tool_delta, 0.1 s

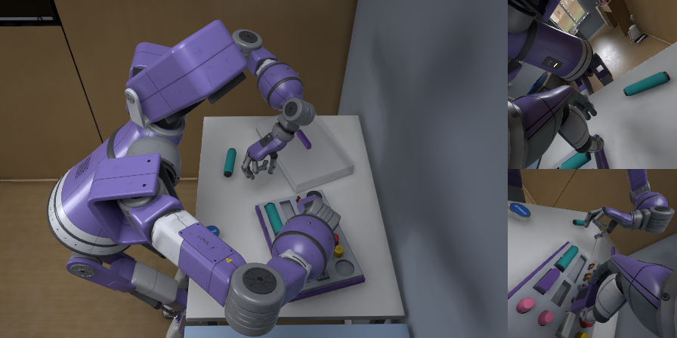R 151 1029 702, 26 96 6, -24 0 97, 47, tips 15 15 125, 24 76 125, 6 78 125, -10 42 56. L 17 1040 906, 1 98 -18, 96 4 29, 42, tips 15 -18 124, 24 -76 125, 7 -75 125, -10 -41 66. Base. Camera 1141, 0 75 66, 100 0 0

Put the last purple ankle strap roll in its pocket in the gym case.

R528506508499501497485t500512498i499495499m500493498r500500501 L551478495502497516500t500500500i500500500m500500500r500500499 B500500500
